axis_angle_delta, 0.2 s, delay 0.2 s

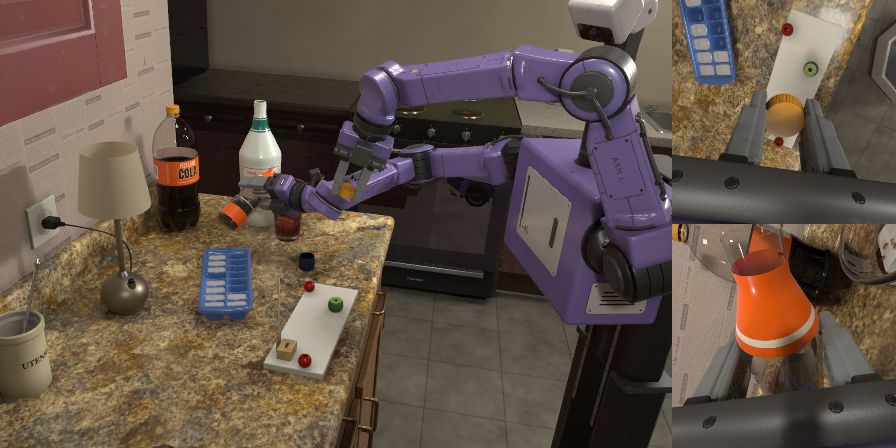R 690 -331 153, 84 -53 -13, -36 -36 -86, 58. L 501 -37 277, 25 -17 -95, -94 18 -28, 31. Base. Camera 636 1035 701, -10 -90 -42, -99 9 5

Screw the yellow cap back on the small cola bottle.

right position: 1.7 1.8 0.5; rotation: -0.70 0.72 0.02 14.2; gripper: 5.3
left position: 0.0 0.1 0.0; gripper: 2.1
base: 0.0 0.0 0.0
